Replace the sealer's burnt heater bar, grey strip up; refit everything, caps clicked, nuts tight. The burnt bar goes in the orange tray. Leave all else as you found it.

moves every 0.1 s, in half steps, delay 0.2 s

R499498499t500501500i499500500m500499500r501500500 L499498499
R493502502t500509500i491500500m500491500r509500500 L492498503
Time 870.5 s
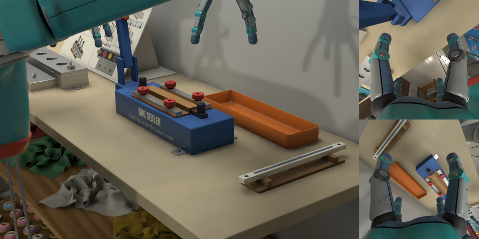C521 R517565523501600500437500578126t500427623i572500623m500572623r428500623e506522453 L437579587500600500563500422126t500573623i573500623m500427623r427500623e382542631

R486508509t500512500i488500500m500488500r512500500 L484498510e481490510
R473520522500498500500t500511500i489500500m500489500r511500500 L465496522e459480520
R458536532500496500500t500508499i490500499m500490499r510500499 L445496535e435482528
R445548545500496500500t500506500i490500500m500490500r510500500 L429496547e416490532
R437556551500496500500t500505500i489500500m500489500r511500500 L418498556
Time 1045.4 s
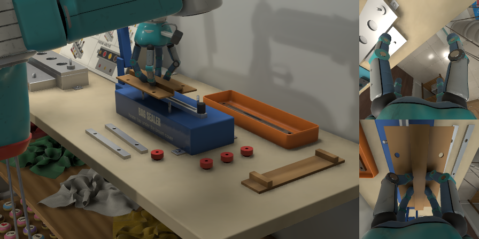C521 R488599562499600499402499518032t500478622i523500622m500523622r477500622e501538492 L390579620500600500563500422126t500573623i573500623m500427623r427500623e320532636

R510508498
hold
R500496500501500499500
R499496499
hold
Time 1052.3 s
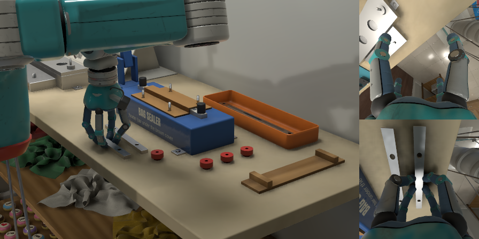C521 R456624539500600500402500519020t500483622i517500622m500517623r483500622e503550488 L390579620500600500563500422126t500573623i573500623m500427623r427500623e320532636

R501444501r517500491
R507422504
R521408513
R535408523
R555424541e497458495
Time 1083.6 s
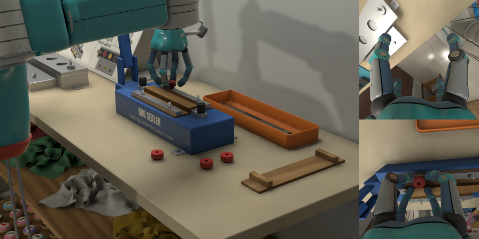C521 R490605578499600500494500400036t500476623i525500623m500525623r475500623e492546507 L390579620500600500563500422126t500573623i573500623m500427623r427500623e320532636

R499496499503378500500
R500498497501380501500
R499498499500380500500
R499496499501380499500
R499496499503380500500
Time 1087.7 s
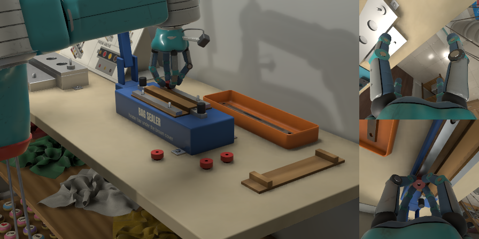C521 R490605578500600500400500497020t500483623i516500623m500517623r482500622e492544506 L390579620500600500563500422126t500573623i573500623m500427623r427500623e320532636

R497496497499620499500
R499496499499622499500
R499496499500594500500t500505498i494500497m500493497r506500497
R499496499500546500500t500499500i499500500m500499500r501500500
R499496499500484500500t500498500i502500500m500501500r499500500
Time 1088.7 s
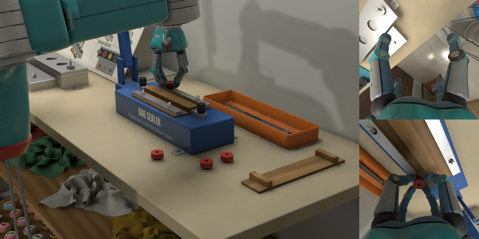C521 R489605578499600501417499557028t500480623i520500623m500521624r479500623e492545506 L390579620500600500563500422126t500573623i573500623m500427623r427500623e320532636

R499496499503380500500
R499498499501380501500
R499498499500380500500
R499496499501380499500
R500496500503378500500
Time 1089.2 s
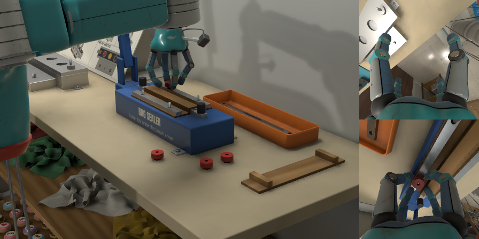C521 R489605578499600500418499443036t500475623i524500623m500525623r476500623e492546506 L390579620500600500563500422126t500573623i573500623m500427623r427500623e320532636

R500496500501378501500
R499498499501380501500
R499498499503380500500
R500498497501380499500
R499496499501380499500
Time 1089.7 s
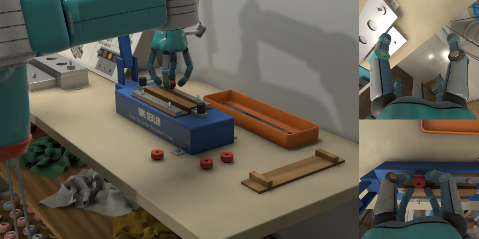C521 R489605578499600500504500400036t500475623i525500623m500525623r476500623e492547507 L390579620500600500563500422126t500573623i573500623m500427623r427500623e320532636

R499496499501380501500
R499496499501380501500
R499498499503380500500
R499498499503380500500
R500498500500380500500t500505500i495500500m500496500r504500500
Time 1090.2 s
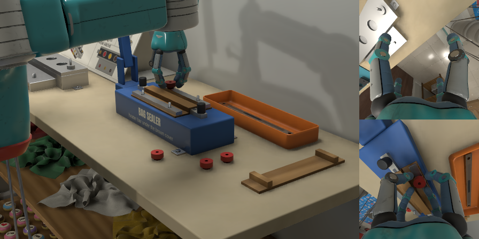C521 R489605578500600500595500469036t500475623i525500623m500525623r476500623e492547506 L390579620500600500563500422126t500573623i573500623m500427623r427500623e320532636

R500496500500380500500
R499496499501406499500m500496500r504500500
R499496499501452499500t500505500i495500500m500495500r505500500
Rt500504500i495500500m500495500
Rt500504500i495500500r505500500
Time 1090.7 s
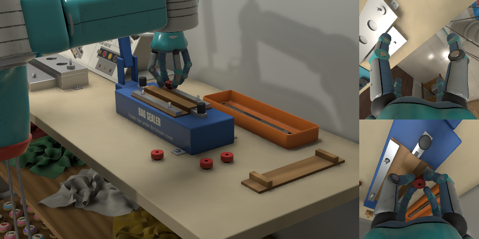C521 R490605578501600500586499551028t500480623i520500623m500522623r479500623e492547506 L390579620500600500563500422126t500573623i573500623m500427623r427500623e320532636

Rt500501500i501500500r505500500
R499498499500524500500i497500499r502500499
R499498499500566500500t500511494i483500491m500484492r515500492
R499498499499598501500t500521488i469500481m500471482r527500482
R499498499499608501500t500525483i464500473m500465474r533500475
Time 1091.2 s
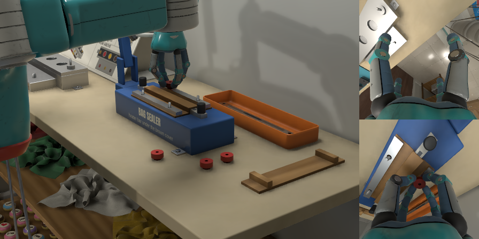C521 R490605578501600500591499542023t500483623i519500624m500519624r483500623e492547507 L390579620500600500563500422126t500573623i573500623m500427623r427500623e320532636

R500496497499610499500
R500496497499610499500t500525482i464500471m500465472r534500473
R500496497500608500500t500528480i461500466m500462468r537500469
R500496497500608500500t500530476i458500461m500459462r539500463
R500496497499608499500t500531475i458500459m500458460r540500461
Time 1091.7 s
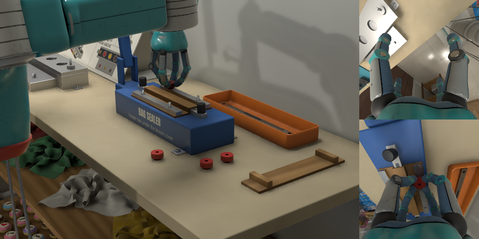C521 R489605579500600499585500447018t500485622i516500623m500517622r485500622e491547507 L390579620500600500563500422126t500573623i573500623m500427623r427500623e320532636

R500496497497610500500
R498496496497610500500i458500459
R498496496499610499500
R498496496499608499500
R498496496500608500500
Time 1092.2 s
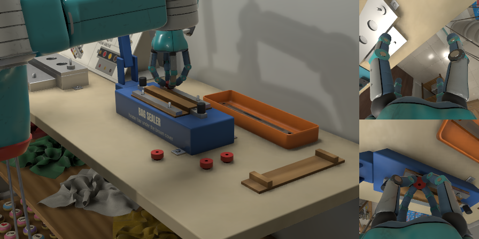C521 R490605579499600500501500400018t500485622i516500622m500516622r485500622e491546507 L390579620500600500563500422126t500573623i573500623m500427623r427500623e320532636

R498496496499610501500
R498496496499608501500
R497496495497600500500
R497496495499582499500
R497496495500570500500
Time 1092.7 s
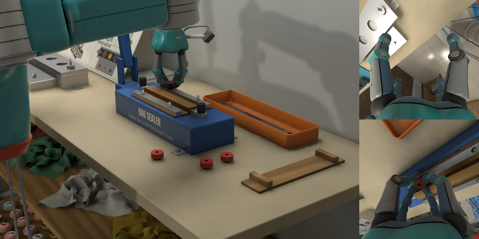C521 R490605579499600501417500444018t500485622i516500622m500516622r485500622e492546506 L390579620500600500563500422126t500573623i573500623m500427623r427500623e320532636

R497496495499566501500
R496496496499556501500
R496496496500540500500
R496496496500528500500
R496496496499524501500
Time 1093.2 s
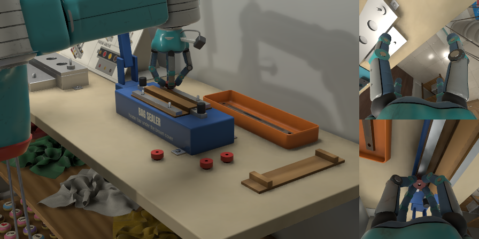C521 R490605579500600501400500502018t500485622i516500622m500517622r484500622e492545506 L390579620500600500563500422126t500573623i573500623m500427623r427500623e320532636

R496496496499522501500
R499496499501494499500
hold
hold
hold
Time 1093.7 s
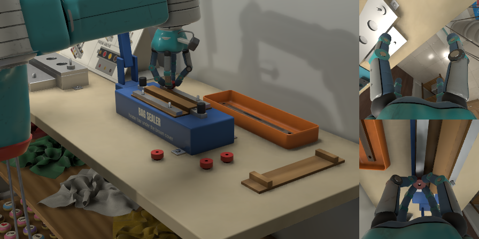C521 R490605579500600501400500508018t500485622i516500622m500517622r485500622e492545506 L390579620500600500563500422126t500573623i573500623m500427623r427500623e320532636

hold
R499496499500496500500t500520487i470500479m500470479r529500480
R499496499500492500500t500504499i494500498m500494498r506500498
R499496499500492500500t500499500i501500500m500501500r499500500
R499494499t500498500i502500500m500502500r498500500
R497494497t500497499i503500499m500503499r497500499
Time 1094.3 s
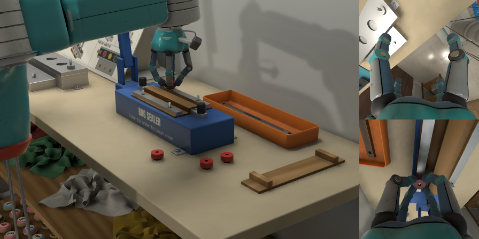C521 R490605579500600501400500504020t500484623i517500623m500518623r484500623e492545506 L390579620500600500563500422126t500573623i573500623m500427623r427500623e320532636

R499490499t500495499i505500499m500505499r495500499
R499480499t500493500i506500500m500505500r494500500
R498472496500498500500t500495501
R502468486500488500500r497500501
R507468471500478500500t500499501r498500501
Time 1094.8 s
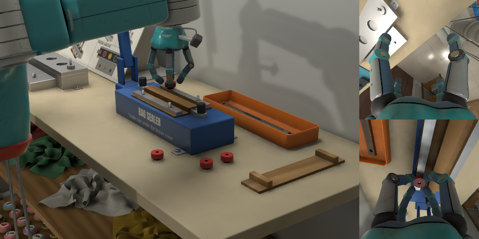C521 R490602579500600501400500503032t500477622i523500622m500523622r478500622e492543506 L390579620500600500563500422126t500573623i573500623m500427623r427500623e320532636

R514478445500468500500t500499500
R519488418500460500500
R524494401500456500500
R526496392500454500500m500501500
R525496394500454500500
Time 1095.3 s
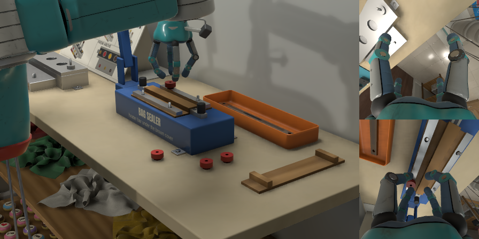C521 R493597565500600501403500476036t500475623i525500623m500524623r475500623e502540490 L390579620500600500563500422126t500573623i573500623m500427623r427500623e320532636

R525498394499454501500
R526498392499452501500
R526498392500454500500
R525498394500454500500
R525504396499452499500
